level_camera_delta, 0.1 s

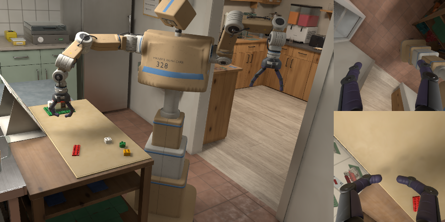R -499 738 1563, 0 100 1, 100 0 -6, 30, tips 0 -24 130, 0 23 130. L 539 452 1509, 0 100 0, -99 -1 17, 126, tips 0 75 146, 0 -74 147. Base. Camera 831, 3 38 92, 100 -9 0

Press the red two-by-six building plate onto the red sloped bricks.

R496501505499500500501t500500500i500500500 L495496505500500500500 B505506513
